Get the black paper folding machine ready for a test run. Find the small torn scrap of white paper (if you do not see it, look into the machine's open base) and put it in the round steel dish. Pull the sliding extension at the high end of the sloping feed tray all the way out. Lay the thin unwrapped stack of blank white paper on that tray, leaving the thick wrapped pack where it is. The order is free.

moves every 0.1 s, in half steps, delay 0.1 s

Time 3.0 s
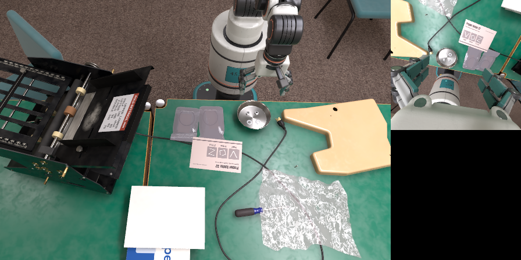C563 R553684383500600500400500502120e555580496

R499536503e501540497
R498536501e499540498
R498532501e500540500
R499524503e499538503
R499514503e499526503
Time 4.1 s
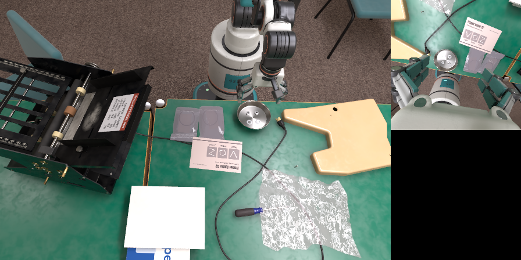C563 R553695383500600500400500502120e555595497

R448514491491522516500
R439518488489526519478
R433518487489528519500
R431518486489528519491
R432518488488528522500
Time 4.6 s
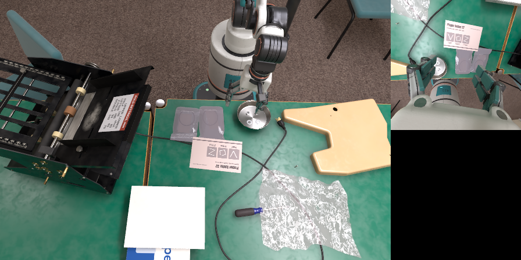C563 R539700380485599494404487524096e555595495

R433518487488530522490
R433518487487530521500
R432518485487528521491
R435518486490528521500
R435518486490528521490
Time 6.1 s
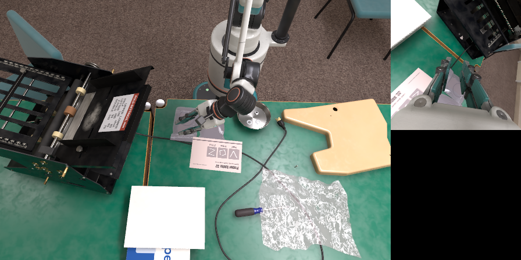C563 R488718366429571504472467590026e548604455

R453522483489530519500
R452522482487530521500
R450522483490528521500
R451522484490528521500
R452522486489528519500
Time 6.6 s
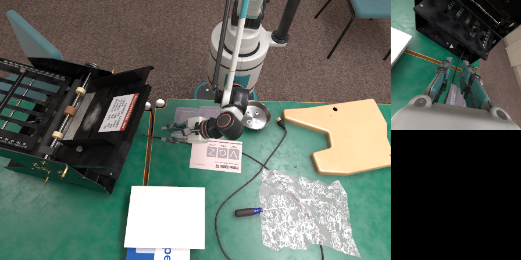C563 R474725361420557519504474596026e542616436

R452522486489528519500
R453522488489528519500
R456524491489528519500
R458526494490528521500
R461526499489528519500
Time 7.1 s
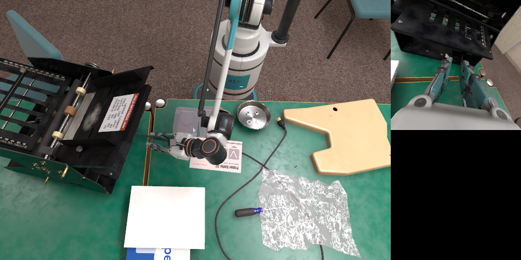C563 R460732357418544537535488593026e535631420

R468522502491522516500
R479516504493516512500
hold
R499500503499502503500
hold
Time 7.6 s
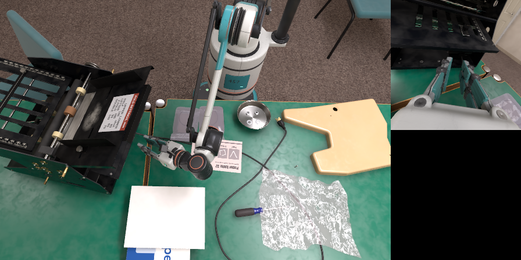C563 R453738357421536549552500585026e529643413

hold
hold
hold
R501494502
hold
R502494503
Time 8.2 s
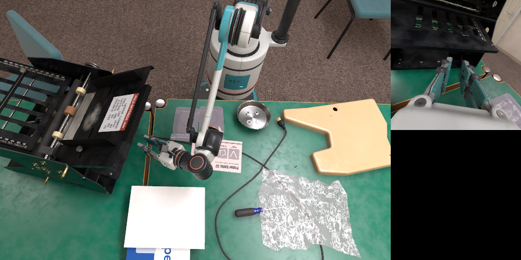C563 R453738357420536549552500585026e529643413

hold
hold
hold
R482512505
R463526510
R447538514
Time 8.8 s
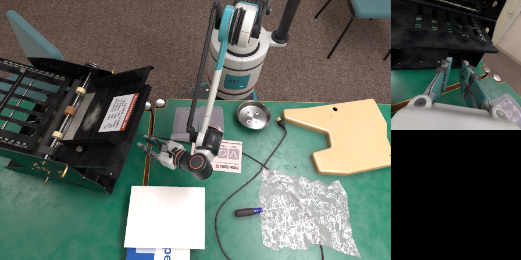C563 R451739358420536549552500585026e528644412

R441542516497500499500
R441538516
R445530515
R447524514
R450522514
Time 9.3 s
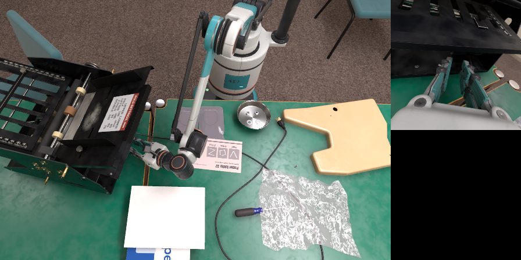C563 R435750362421536549553500585026e519652411

R456518513
R462516511
R471514510
R478512507
R486508504
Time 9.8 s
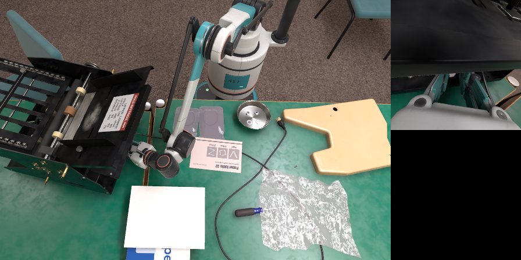C563 R423756365421536549553500585026e512658411

R492506503
hold
R499502503
hold
hold
R499502503500500500490
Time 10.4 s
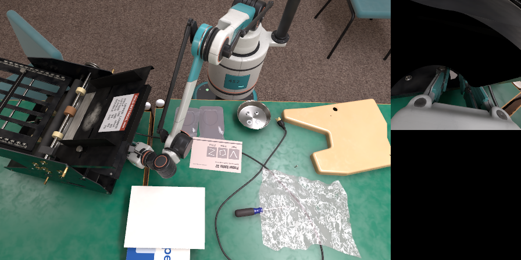C563 R421758365421536549553500585026e511660411

R499502503500500500490
R499502503499500498490
hold
hold
R499502503500500500492
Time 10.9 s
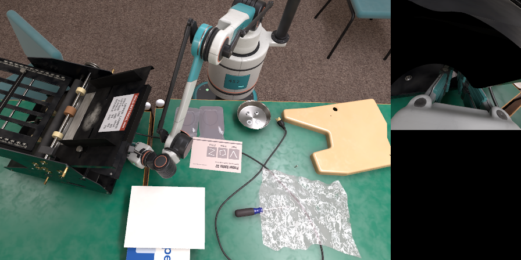C563 R421758365421536549552500585016e511660411

R499502503500500500492
R499502503499500498492
R499500503499500498495
hold
hold
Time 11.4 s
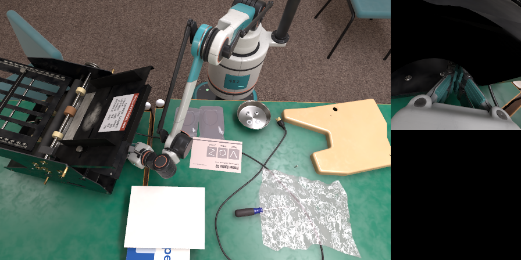C563 R421758365421536549553500585001e511660411

hold
R503496501
R506490501
R516482499
R528476496
R540472492
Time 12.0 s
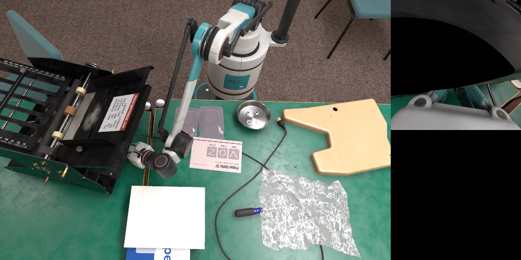C563 R422756365421536549552500585001e512658411

R549466491
R560462489
R569460485
R574456484
R575452483
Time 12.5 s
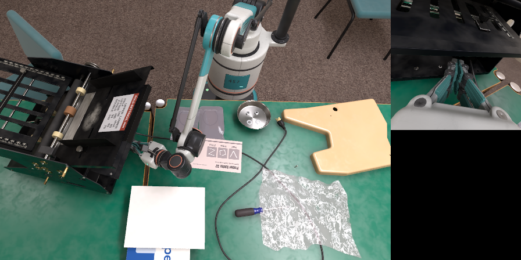C563 R437748361421536549552500585001e520650412

R568454486
R555462489
R537476494
R516488499
hold
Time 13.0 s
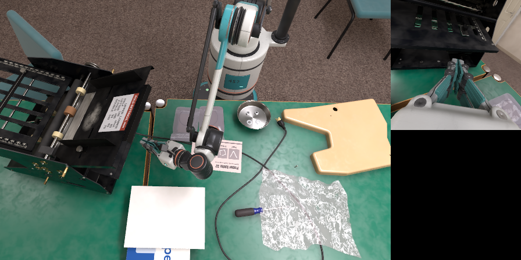C563 R453738357421536549552500585001e530643413

hold
hold
R523490502498498497500
R548484504497494492500
R570486516496492491500
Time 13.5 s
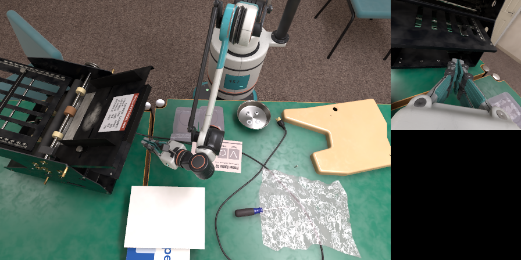C563 R455737357421538548552500586001e531641414

R587494529495490489500
R593500539497490488500
R592504544497492488500
R589510544496492486500
R592510544496492486500
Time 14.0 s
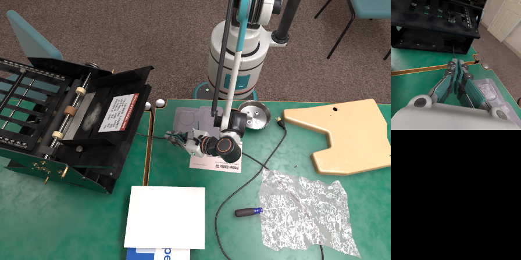C563 R479736365421547539543498590001e542628421

R592508544496490486500
R591508543496490486500
R591508543494492484500
R593506542496492483500
R592502544497492485500
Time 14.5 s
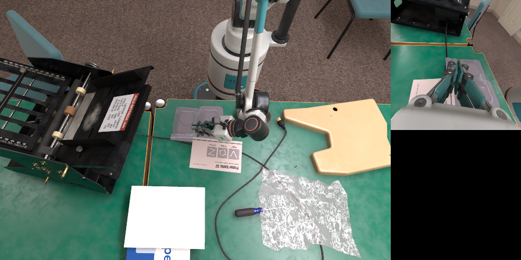C563 R505739376424559529534498594001e554618431

R592502544496490486500
R592506544496490486500
R592508544497492485500
R591510543497492485500
R589514544496492486500
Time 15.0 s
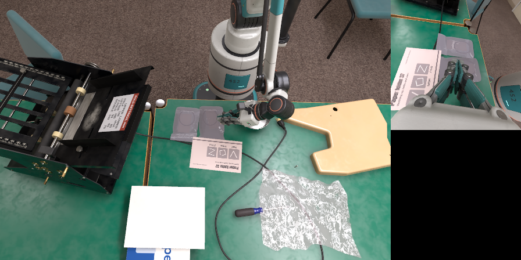C563 R531741388430569519524497597001e564611442

R588520542494490484500
R587528541496490483500
R580538538497492485500
R573542533496492486500
R554540524497494488500
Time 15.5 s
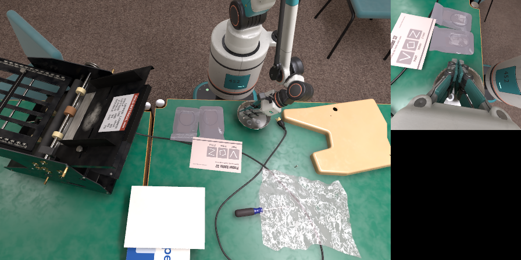C563 R556748400438578510514499599001e574609448

R534532516499496491500
R516518506500498493500
hold
hold
hold
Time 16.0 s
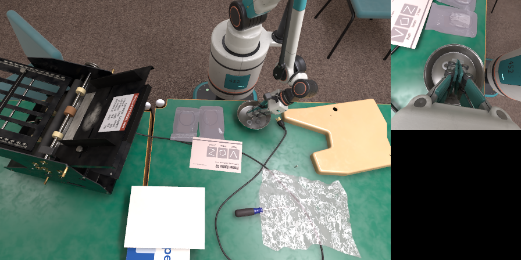C563 R565756403443582506510500599001e579611446

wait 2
R497498502
R496500501
hold
R498498501
hold
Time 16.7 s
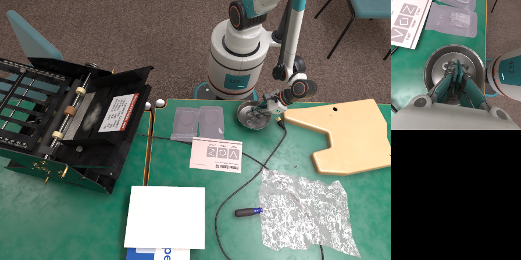C563 R564756403443582506511500599001e579611446

hold
R498498501500500500520
hold
hold
hold
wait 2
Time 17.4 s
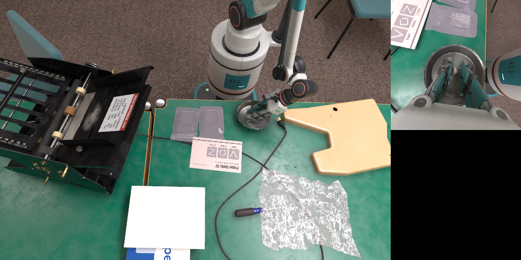C563 R564756403443582506511500599021e579611446

R496488498500500500504
R491474489
R487464484500500500504
R487460480
R490468485
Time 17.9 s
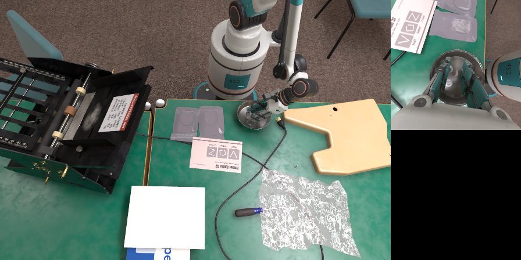C563 R562750400443582507511500599030e576609449

R494484494
hold
hold
hold
R494486494505494504500
R489476481513490506503
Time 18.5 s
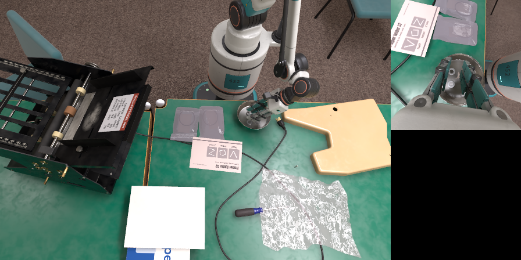C563 R562747398443582506511500599030e574607452

R484476465519486507503
R477478448523482509500
R476484435525482512500
R473492427525480512500
R475498423527480511500
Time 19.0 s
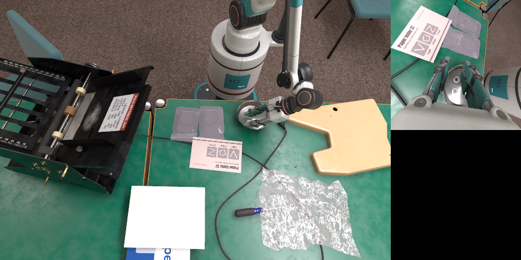C563 R557742386435575513497481598033e573610446

R474498421527480511503
R474500421525480512500
R475500423525480512500
R477500422525478512500
R477500422525478512500
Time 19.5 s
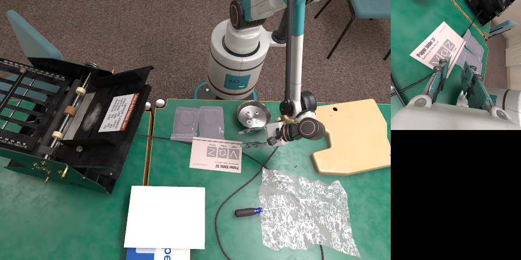C563 R550742364425564518483455588036e575622429

R476500425527480511500
R476500425527480511503
R479500425525478512500
R480500427525478512504
R479500425525478512500
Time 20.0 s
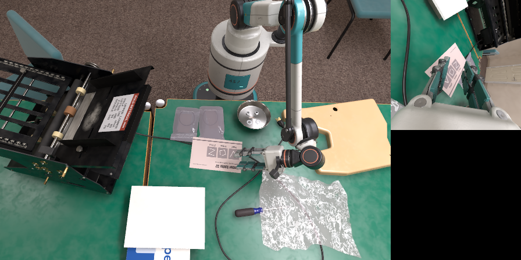C563 R543743342416551518473432568039e575637416

R478500423525478512500
R480500422525480512500
R480502420525480512500
R480502420527478511500
R478502421527478511500
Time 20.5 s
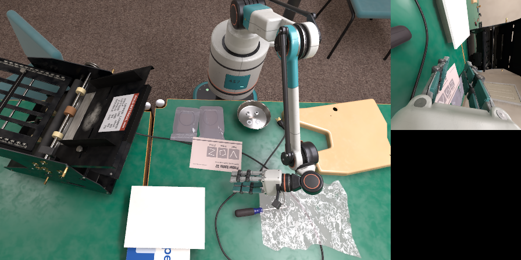C563 R538743320408537513471414543040e575653405

R477502422525478512500
R475504426524478511500
R471508438524478511500
R467510450524478511500
R469510468520482508500
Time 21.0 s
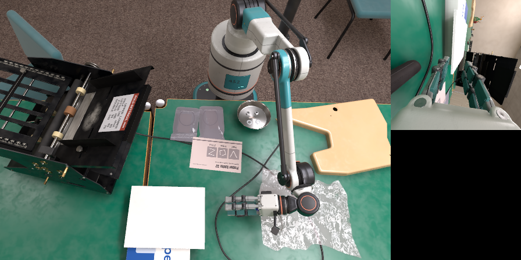C563 R531745299403525502475404513040e573670398

R471510486514486507500
R483506497508492504500
hold
hold
hold
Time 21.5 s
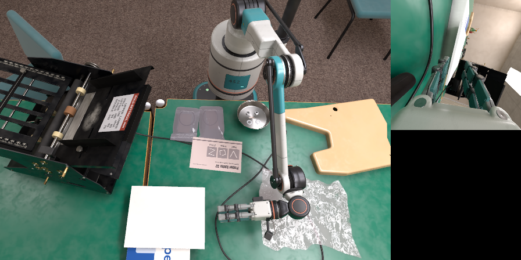C563 R525748294402520496480402499040e571675397

R476502499
R455508497499500498500
R443510497
R441510498
R444508499
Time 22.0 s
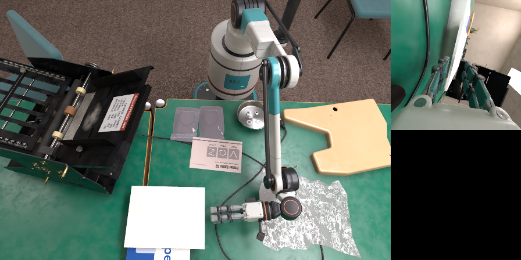C563 R517750293402521496479402499040e567675396

R448508498
R456506498
R462504501
R479502502
hold
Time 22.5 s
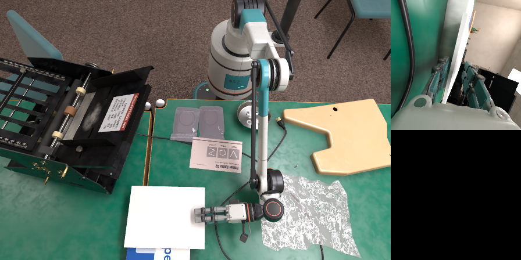C563 R504753292402521496479402499040e560677395

hold
R498496501500500500460
hold
hold
hold
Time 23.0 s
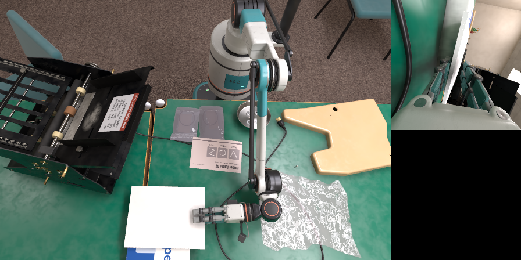C563 R503753292402521496479402499023e560677395

R499500503
hold
R499498503
R499484503
R499470503
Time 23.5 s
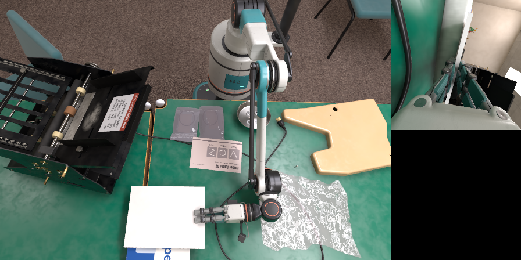C563 R503752292402518495482402500011e560679395

R501456502
R503448501
R507440500
R512434499
R514436500
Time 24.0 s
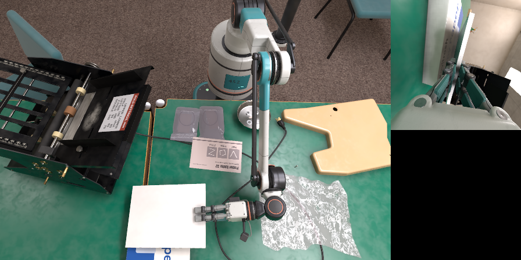C563 R504741292402520496480402500008e560669397

R513446498
R509468499
R503486501499498503500
hold
R499496503501500504500
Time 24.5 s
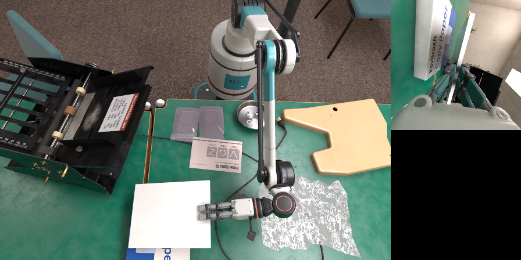C563 R507730292403523495477403499008e561661400

hold
R501492502
R507476503498502501500
R513456506497504499500
R518432512499504498500
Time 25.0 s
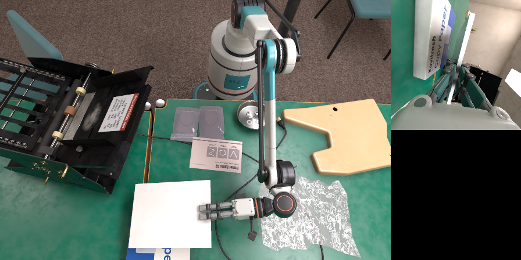C563 R507729292403523496477403500008e562660400

R517414522499506498500
R514402532498506497500
R510398537498506497500
R507400539499506496500
R505400540499506496500
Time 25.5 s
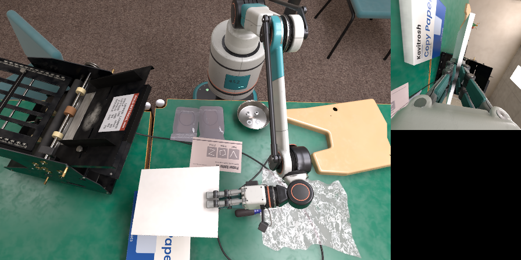C563 R512706298404529501471404503008e563643409

R505400540497508495500
R505400540497508495500
R507400539499506496500
R510398537499506496500
R513398537499508496500
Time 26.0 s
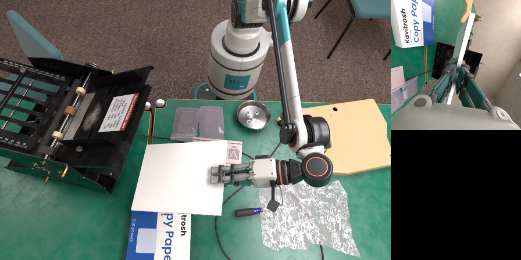C563 R514679309408538507462408506008e562626422

R514400536499508496500
R513400534498506497500
R511398538498504497500
R505400540499504498500
R497402543500504500500
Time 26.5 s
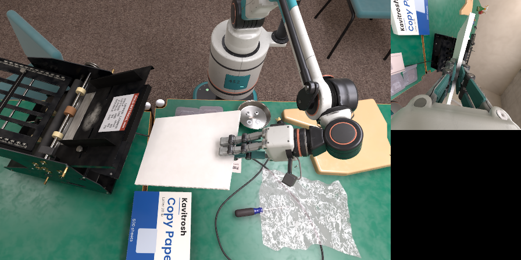C563 R519651318412546512455411511008e562617433

R485406546500504500500
R474408551
R457418555
R444430557
R433448554
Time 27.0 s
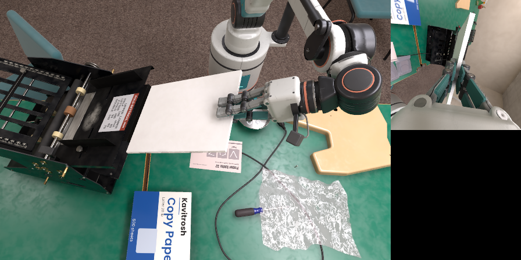C563 R514626331413548514453412512008e559610444

R431470548
R443494533
R460510519
R481508508
hold
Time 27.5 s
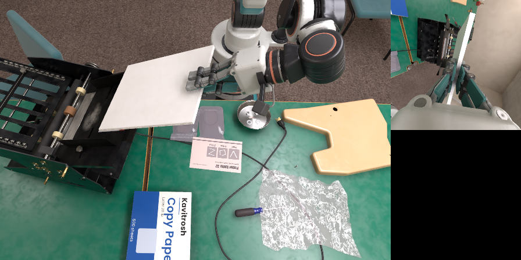C563 R498621342413548514454412512008e555604455

hold
hold
R499496503501500502500
R493506504502500499500
R483522504501500497500
